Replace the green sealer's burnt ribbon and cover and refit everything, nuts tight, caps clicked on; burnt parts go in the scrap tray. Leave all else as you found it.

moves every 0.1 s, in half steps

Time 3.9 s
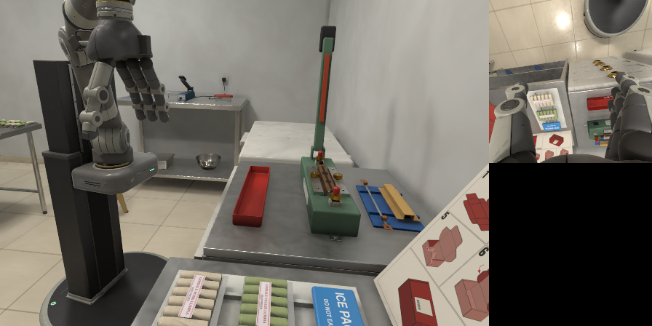C518 R443528398500600500531500595152t500408676i530590678m500590678r470590678e389491474

hold
Ri500503499r500503499
Ri500513494r500513494
Ri500520490r500520490
Ri500527483r500527483
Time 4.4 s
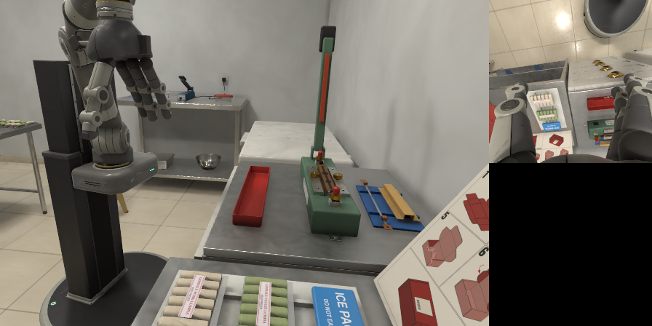C518 R443528398500600500531500595152t500408676i530606671m500590678r470606671e389491474

Ri500521485r500521485
Ri500513490r500513490
Ri500507494r500507494
hold
Rt500501500i500501499m500499500r500501499
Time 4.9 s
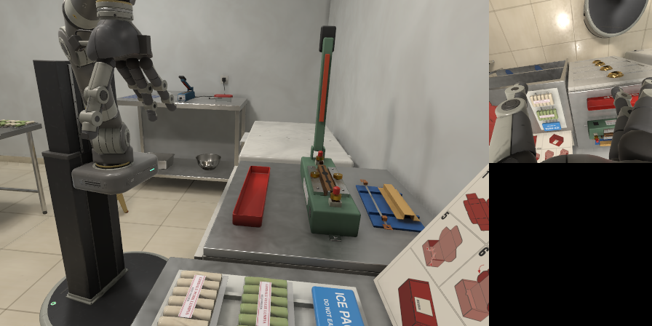C518 R443528398500600500531500595152t500407676i530624658m500590678r470624658e389491474

R500502500t500509500m500491500
R500506500t500512500m500488500
R500506500t500511499m500489499
Rt500509499m500490499
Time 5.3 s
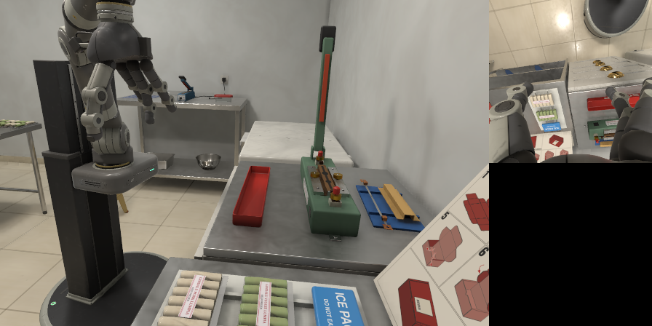C518 R443529398500600500531500595136t500419676i530625657m500578678r470625657e389491474

Rt500507500m500489500
Rt500507500m500488500
Rt500507500m500488500
Rt500507500m500488500
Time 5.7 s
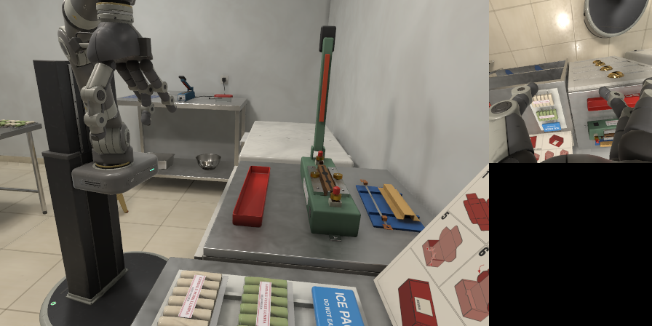C518 R443529398500600500531500595113t500427676i530625657m500563678r470625657e389491475

Rt500508500m500488500
Rt500508499m500488500
Rt500509499m500488500e496492501
R500502500t500509500m500488500
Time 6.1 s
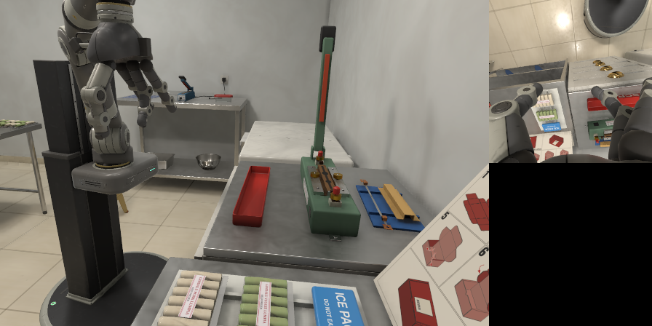C518 R443529398500600500531500595092t500435676i530625657m500551678r470625657e389490475

Rt500510500m500488500e494484502
Rt500510500m500488500
Rt500510500m500488500e493478504
Rt500511500m500489500e491474505
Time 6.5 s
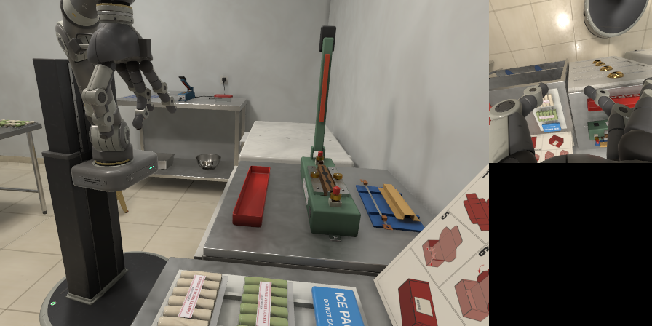C518 R443529398500600500531500595064t500447676i530625657m500534678r470625657e388487475

Rt500512500m500495500e491472505
Rt500512500m500496500e493474504
Rt500512500e491472502
Rt500512500e490470503
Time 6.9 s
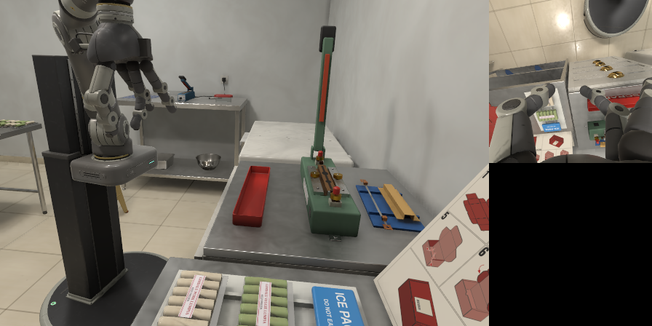C518 R443529398500600500531500595044t500460676i530625657m500527678r470625657e386481476

Rt500502499m500497499e490466503
Rt500511497i500496503m500480494r500496503e491464502
Rt500505500i500500499m500500501r500500499e491464502
Rt500503501i500501499m500505502r500501499e491464502
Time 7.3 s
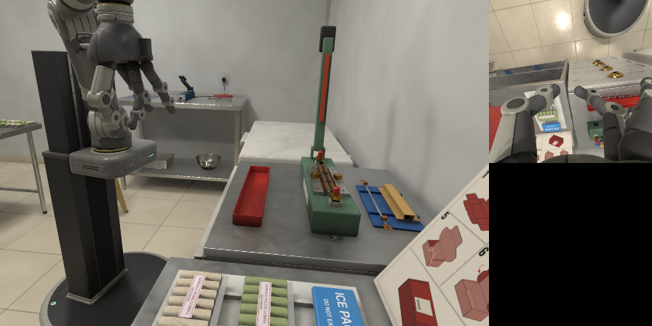C518 R443529398500600500531500595023t500470675i530622659m500517676r470622659e384473476

Rt500501501e493462501
Re493460501
Rm500502500e492460499
Re493460498
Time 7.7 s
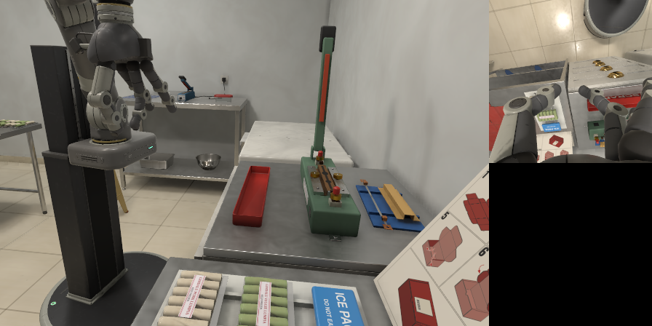C518 R443529398500600500531500595032t500471676i530625657m500526678r470625657e383465476

Re493460498
Re493460498
Re495462497
Re495464497
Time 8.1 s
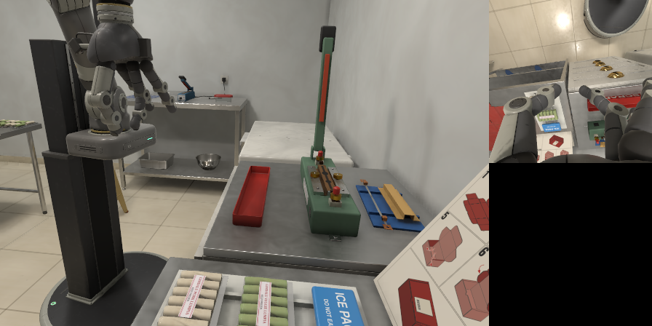C518 R443529398500600500531500595033t500471676i530625657m500527678r470625657e381456475

Re495464494
Re495464494
Re495464494
Re496464493
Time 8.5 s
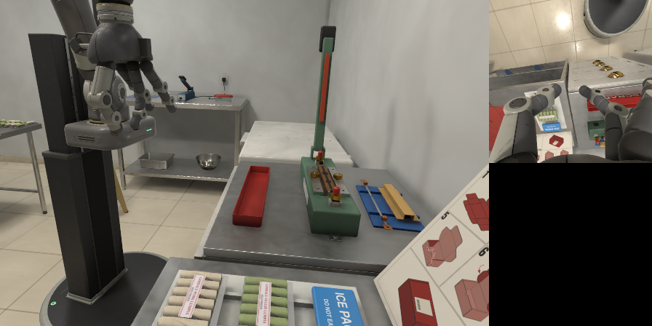C518 R443529398500600500531500595033t500471676i530625657m500527678r470625657e381448473

Re496464493
Re496466493
Re498466491
Re497466490
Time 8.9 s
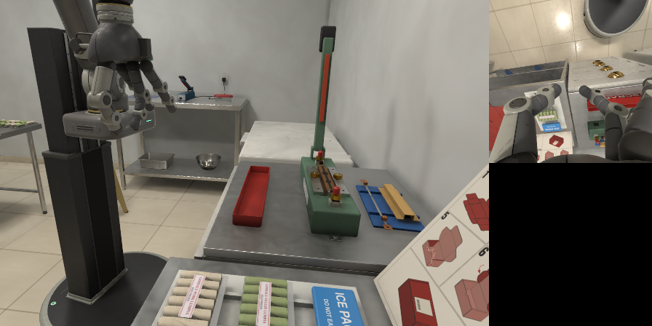C518 R443529398500600500531500595033t500471676i530625657m500527678r470625657e380440471

Re497466490
Re498466488
Re498466488
Re498468488
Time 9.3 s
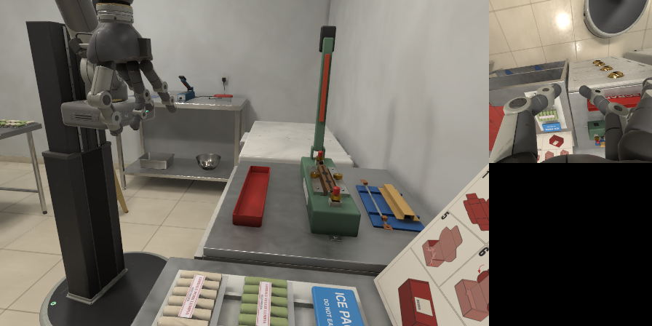C518 R443529398500600500531500595033t500471676i530625657m500527678r470625657e380433469

Re498470488
Re500470490
Re501470489
Re500470487
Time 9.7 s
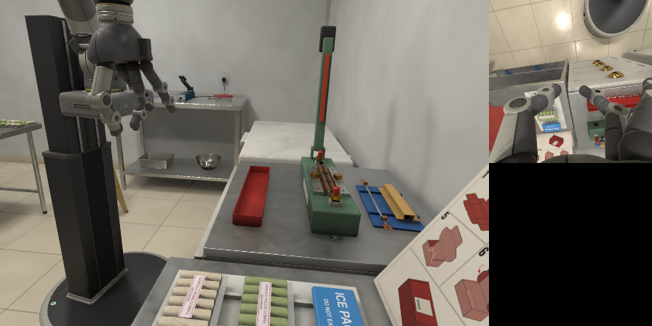C518 R443529398500600500531500595033t500471676i530625657m500527678r470625657e380426466

Re499470486
Re500470487
Re500472487
Re500478490
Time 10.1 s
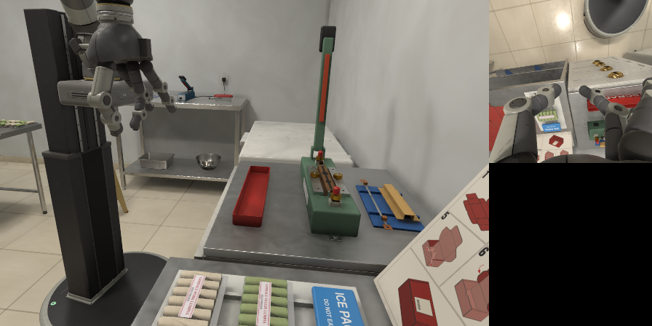C518 R443529398500600500531500595033t500471676i530625657m500527678r470625657e380420463

Re501480492
Re501482492
Re499484493
Re501486494
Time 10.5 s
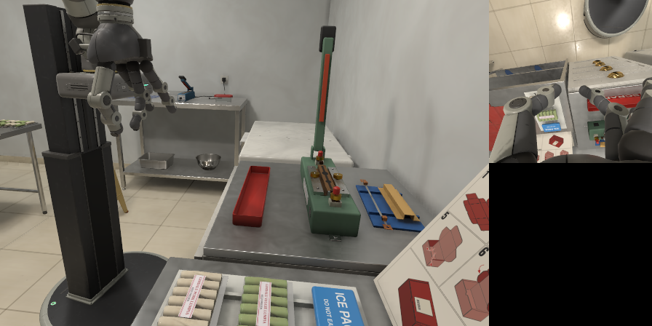C518 R443529398500600500531500595033t500471676i530625657m500527678r470625657e380416460

R500496500e501488494
Re499490496
Re499492496
hold
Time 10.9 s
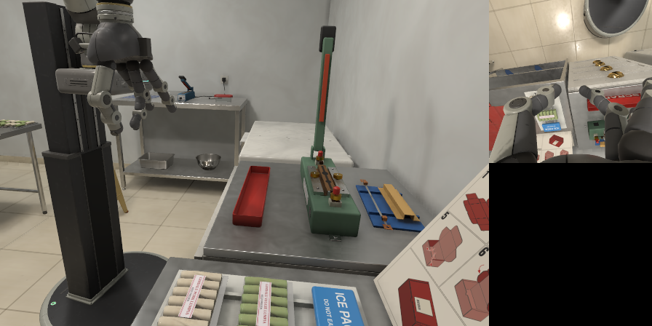C518 R443529398500600500531500595033t500471676i530625657m500527678r470625657e380414459

Re500494497
hold
hold
hold
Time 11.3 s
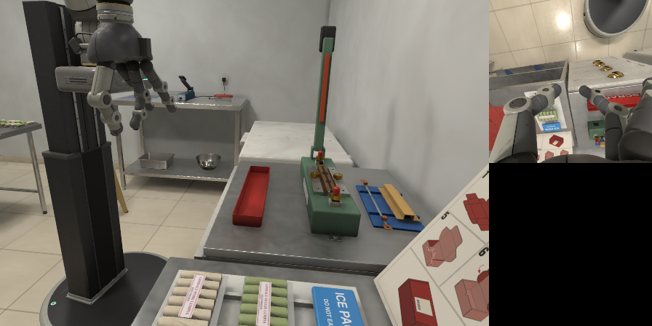C518 R443529398500600500531500595033t500471676i530625657m500527678r470625657e380414459

hold
B500500499
B500500493
B501500483
B502500473
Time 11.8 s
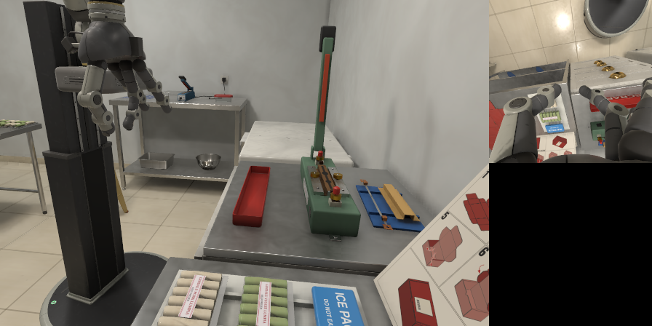C518 R438529395500600500534500594033t500471676i530625657m500527678r470625657e379414458

R497500500 B502500463
R497500500 B502500454
B502500446
R499498499 B503500439
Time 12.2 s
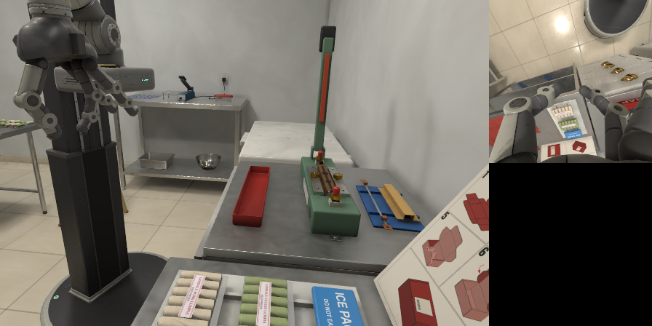C518 R421529386500600500546500589033t500471676i530625657m500527678r470625657e369413457

R498500499 B503500433
B504500428
B504500425
B504500422
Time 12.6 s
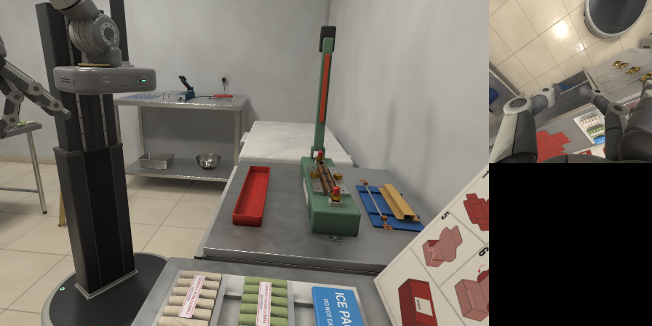C518 R384529376500600500566500575033t500471676i530625657m500527678r470625657e354414456

R500498500 B503500421
B503500422
B504500425
B504500428
